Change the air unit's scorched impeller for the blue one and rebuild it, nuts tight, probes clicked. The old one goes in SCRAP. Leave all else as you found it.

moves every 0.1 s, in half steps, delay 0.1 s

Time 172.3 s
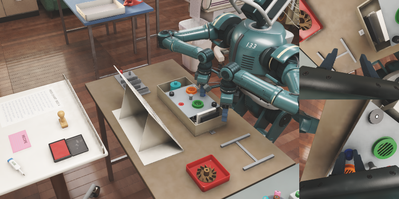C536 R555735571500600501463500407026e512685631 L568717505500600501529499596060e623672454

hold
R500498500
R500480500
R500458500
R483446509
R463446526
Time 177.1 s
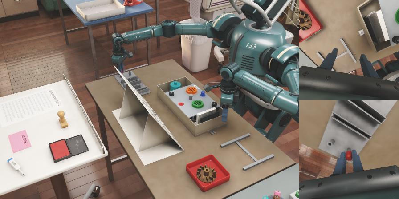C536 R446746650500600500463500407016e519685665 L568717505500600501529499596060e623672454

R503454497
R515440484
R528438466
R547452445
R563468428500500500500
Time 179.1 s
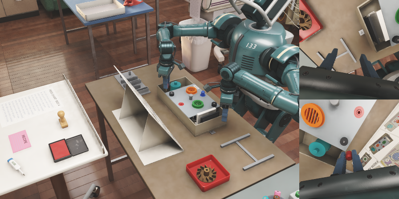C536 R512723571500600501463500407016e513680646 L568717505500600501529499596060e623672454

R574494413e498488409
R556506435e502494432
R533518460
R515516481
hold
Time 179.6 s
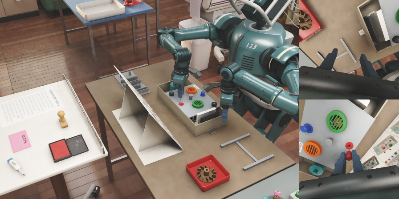C536 R526724554500600501463501407016e512679626 L568717505500600501529499596060e623672454

hold
hold
hold
R501520501
R501536501
R501536501
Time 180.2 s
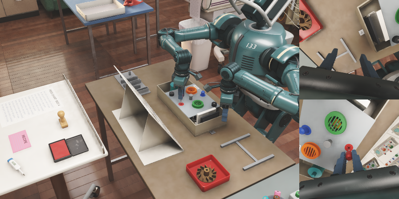C536 R526727553500600500463500407016e512680626 L568717505500600501529499596060e623672454

R500526500
R501522501
R500522500
R500524500
R500528500
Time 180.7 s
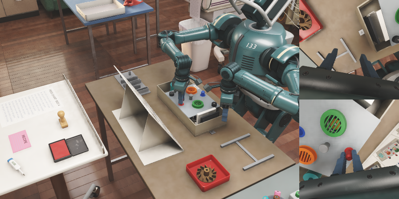C536 R527733553500600500463500407016e513684626 L568717505500600501529499596060e623672454

R500528500
R500532500
R500532500
hold
R500522500
hold
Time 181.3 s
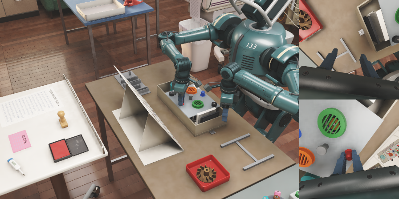C536 R526735553499600500463500407016e513685626 L568717505500600501529499596060e623672454

R500520500
R500510500
R500500500
R500496500
hold
hold
R500500500
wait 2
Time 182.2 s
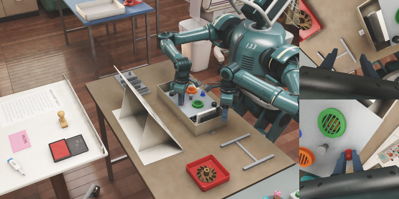C536 R526735553500600500463500407016e513685626 L568717505500600501529499596060e623672454

hold
R500500500500500500516
hold
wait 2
R500492500
R500470500
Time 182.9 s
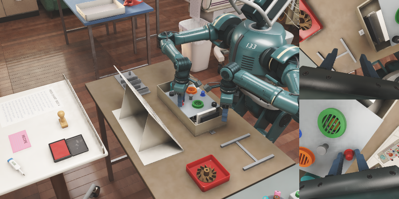C536 R526735553500600500463500407032e513685626 L568717505500600501529499596060e623672454

R498448509
R490436529
R477442558500500500527
R465460590
R457480610
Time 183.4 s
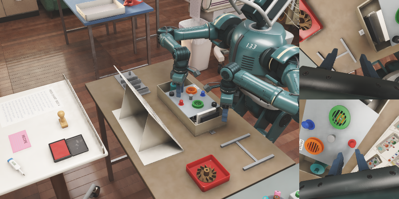C536 R524722560500600500463500407037e512679632 L568717505500600501529499596060e623672454

R455488618
R455492621
R455494621
R455494618
R453492617
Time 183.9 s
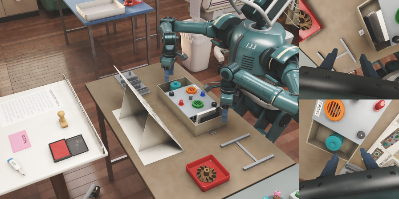C536 R513719590500600500463500407059e517679663 L568717505500600501529499596060e623672454

R458492605
R469496582
R480498555
R490500526
hold
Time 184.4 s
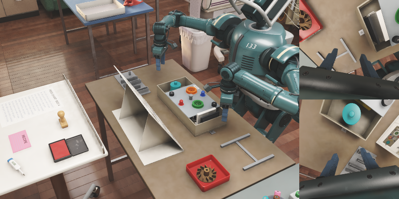C536 R504717615500600500463500407059e529678683 L568717505500600501529499596060e623672454

hold
hold
hold
hold
hold
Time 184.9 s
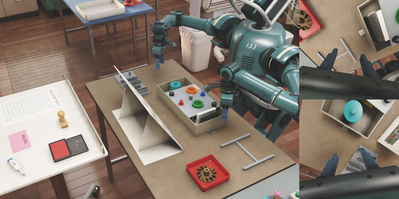C536 R503717616500600500463500407059e529678684 L568717505500600501529499596060e623672454

hold
hold
hold
hold
hold
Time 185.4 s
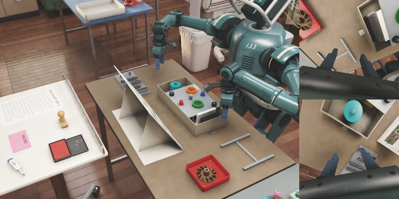C536 R503717616500600500463500407059e529678684 L568717505500600501529499596060e623672454

done
